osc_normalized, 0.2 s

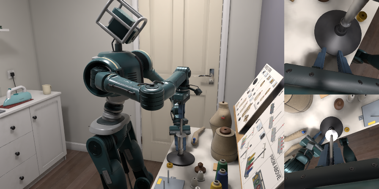R 381 -57 1036, -1 0 -100, -10 -99 0, 11. L 366 12 823, 19 -50 -85, -93 -36 1, 30. Base. Camera 607 -1141 1437, -36 90 -26, 93 36 -2

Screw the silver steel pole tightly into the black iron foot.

[-0.002, -0.001, 0.000, -0.006, -0.008, -0.189, 0.99, 0.000, 0.000, 0.000, 0.000, 0.000, 0.000, 0.46, 0.000, 0.000, 0.000]
